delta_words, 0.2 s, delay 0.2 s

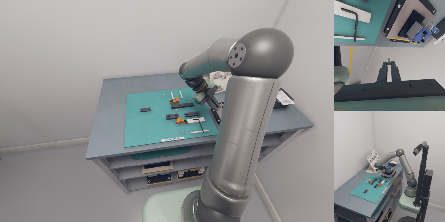R 238 499 464, 66 69 -30, 68 -38 63, 9. Base. Head -9 49. Camera 660, 0 75 66, 100 0 0

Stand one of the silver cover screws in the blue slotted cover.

R right 84 down 11 away 44 tipnear 24 ccw 12 tipright 11 close 9 B500500500 E499500
